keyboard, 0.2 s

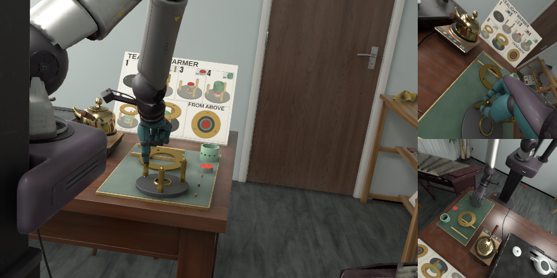R -115 409 1169, 1 100 2, 7 -2 100, 3, tips 15 33 125, 16 57 126, 6 45 63, -10 43 56, -22 42 50. Camera 1271, 3 28 96, 99 -11 0

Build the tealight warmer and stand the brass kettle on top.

> d1 f2 w1 x3
